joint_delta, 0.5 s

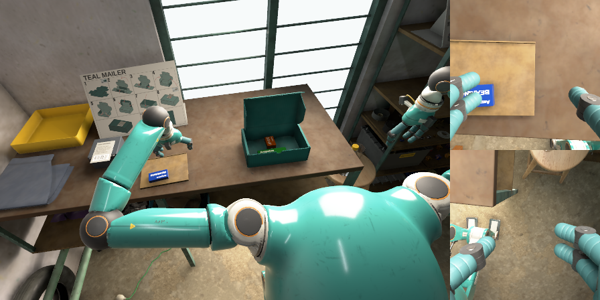R joints 122 118 -59 130 -60 100 -54, 349 -350 960, 7 2 -100, 16 -99 0, 60, tips 0 -39 145, 12 38 146, -12 38 146. L joints 147 122 -93 120 -82 85 -59, 455 429 950, 39 0 -92, 3 -100 1, 90, tips 0 54 146, 12 -53 147, -12 -53 147. Torso joints 308. Base. Camera -168 269 1562, 69 -2 -72, -11 -99 -7

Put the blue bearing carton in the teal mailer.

R500500500500500500499501i500500500m500500501 L444502523337540640375501t500500500i500500500m500500500
